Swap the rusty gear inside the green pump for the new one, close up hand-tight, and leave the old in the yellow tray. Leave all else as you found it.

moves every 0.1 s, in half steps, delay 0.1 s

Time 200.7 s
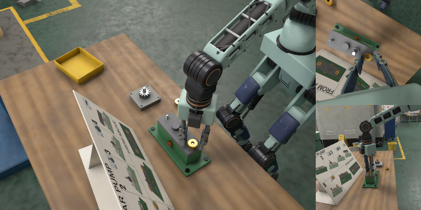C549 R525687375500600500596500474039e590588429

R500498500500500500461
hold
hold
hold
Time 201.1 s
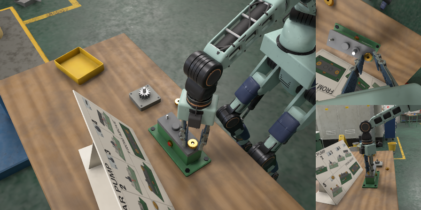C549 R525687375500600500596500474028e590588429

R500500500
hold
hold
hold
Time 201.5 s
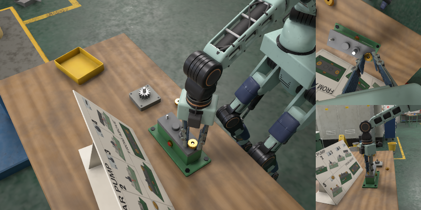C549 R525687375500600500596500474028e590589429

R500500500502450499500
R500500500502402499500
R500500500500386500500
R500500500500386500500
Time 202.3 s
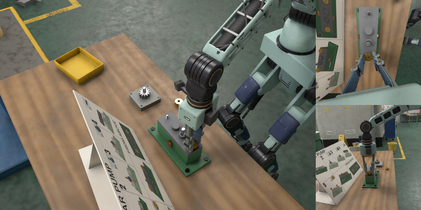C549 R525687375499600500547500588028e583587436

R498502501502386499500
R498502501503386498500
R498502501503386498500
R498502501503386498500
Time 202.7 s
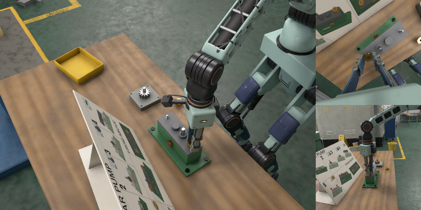C549 R525687375500600500463500593028e579588440

R498502501502386499500
R498502501502388499500
R498504501502386499500
R498504501502386499500
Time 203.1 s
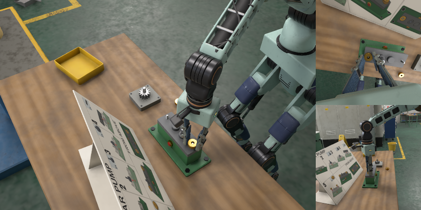C549 R525687375500600500405500532028e575589443

R498504501502384499500
R498504501502386499500
R498504501502386499500e475514517
R498504501502386499500
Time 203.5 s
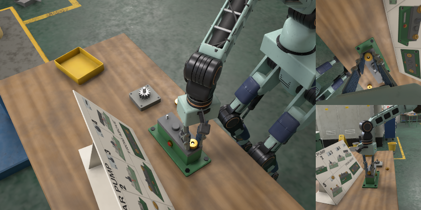C549 R525686375500600500415500448028e571591447

R498504501503384498500
R498506501503386498500
R498506501502386496500
R498506501502392496500
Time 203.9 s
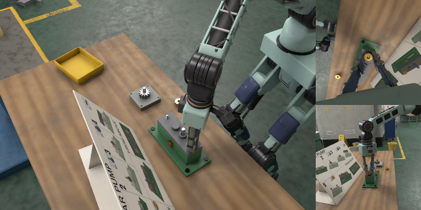C549 R525686375499600500486500401027e567594450

R499506503503434498500
hold
R499506503502498499500
hold
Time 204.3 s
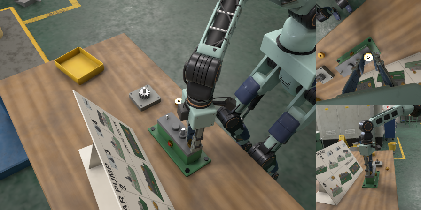C549 R525686375500600499526499403027e565595451

hold
R500500500500500500500
hold
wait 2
R500500500500500500510
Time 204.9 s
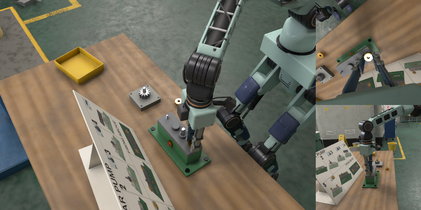C549 R525686375500600499526499404027e565595451

hold
hold
hold
R500500500500504500500
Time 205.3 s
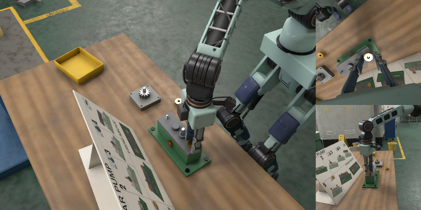C549 R525686375500600499526499404038e565595451

R500502500501540502500
R500504500501586502500
R501504502500610500500
R501500502498614501500
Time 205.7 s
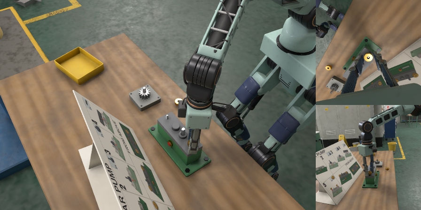C549 R525687375500600500473500404038e568593449

R500498500498614501500
R500498500498614501500
R500500500499614503500
R500500500501614502500
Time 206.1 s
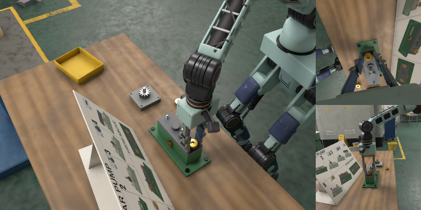C549 R525687375500600500409500458038e572590446

R499500498498616501500
R500498500498614501500
R501498502498614501500
R499500498498614501500
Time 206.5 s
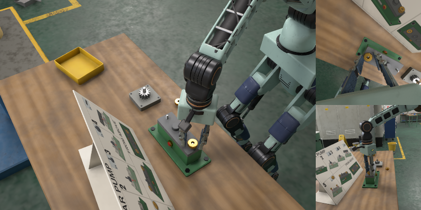C549 R525687375500600500410500543038e577589442

R499500498500614500500
R502498499500614500500
R502500499498614501500
R500500500498614501500e515496489
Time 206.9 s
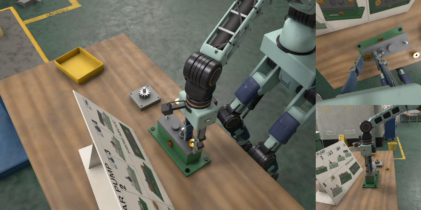C549 R525687375500600500476500597038e581588438

R500500500500612500500
R498500501500614500500
R500500500500614500500
R500500500500616500500
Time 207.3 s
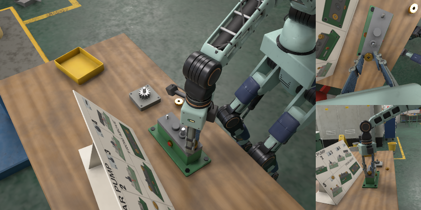C549 R525687375500600500558500581038e584588434

R502500499501614502500
R502500499499614503500
R500500500498614501500
R498498501500612500462
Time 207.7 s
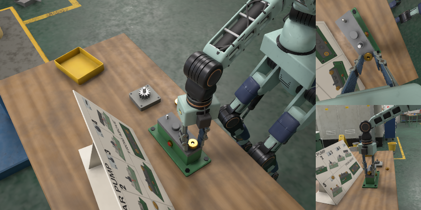C549 R525687375500600500600500507038e588588430

R500500500500574500500
R502500499500528500500
hold
hold
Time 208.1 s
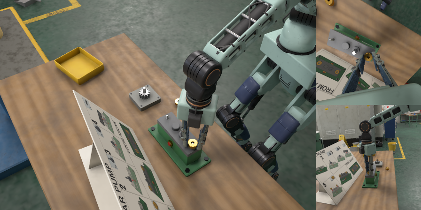C549 R525687375500600500597500474028e590589429

hold
R500500500500500500500
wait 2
R500500500500452500500
R500500500500402500500
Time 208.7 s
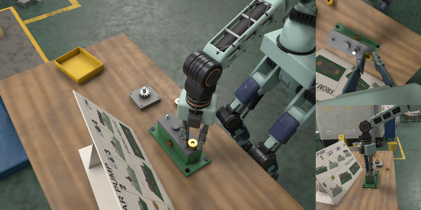C549 R525687375500600500598500479027e589589429

R500500500500388500500
R498500501500388500500
R498502501500386500500
R498502501502386499500
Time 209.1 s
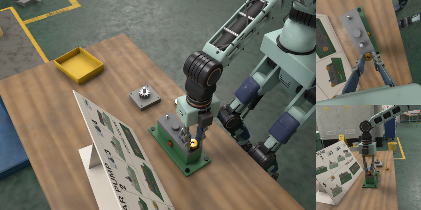C549 R525687375500600500580500560027e586588433

R498502501502386499500
R498502501502384499500
R498502501502384499500
R498502501502386499500
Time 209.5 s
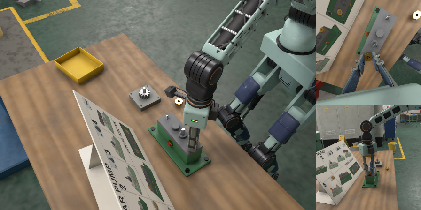C549 R525686375500600500505500600027e582587437

R498502501502386499500e474508520
R497502499502384499500
R497502499503386501500
R497504499503386501500
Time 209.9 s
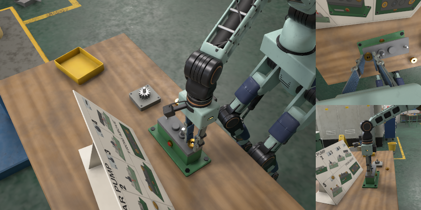C549 R525686375500600500427500568027e577588442

R497504499503386501500
R497504499503384501500
R497504499502386499500
R498504501502386499500
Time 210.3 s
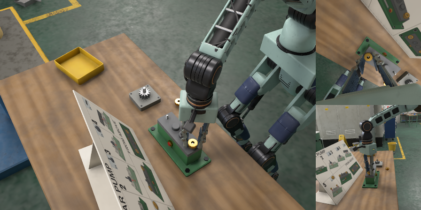C549 R525686375500600500401500488027e573590445

R500504500502386499500
R500504500502386499500
R500504500503386498500
R500506500503386498500
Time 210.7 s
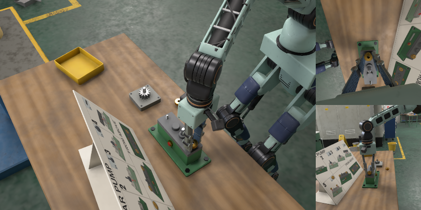C549 R525686375499600500445499417027e569592448

R500506500503384498500e474520515
R499506503503394498500
R499506503502434496500
R499506503503476498500
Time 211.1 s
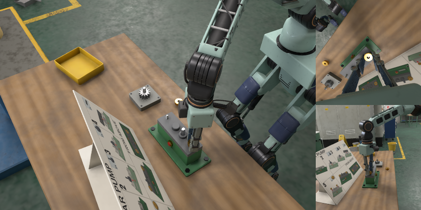C549 R525686375499600499522499402027e565595451

hold
hold
R500500500500500500500
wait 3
R500500500500500500510
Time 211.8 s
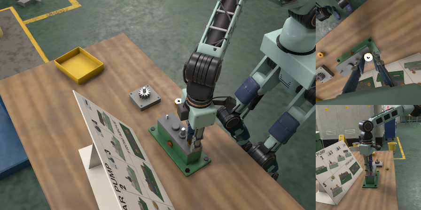C549 R525686375500600499527500404027e565595451

hold
hold
hold
R500500500500504500500
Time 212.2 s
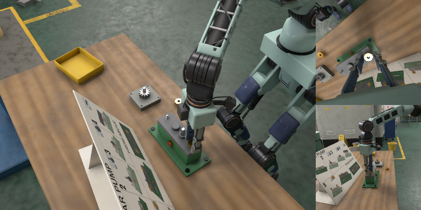C549 R525686375500600499527500404038e565595451

R500502500502542499500
R501504502500586500500
R501504502499610503500
R501500502499614503500
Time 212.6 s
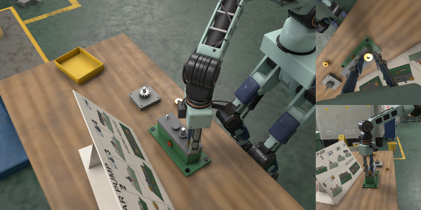C549 R525687375500600500484500401038e568593449

R500500500498614501500
R499500498498614501500
R500498500498614501500
R500498500498614501500
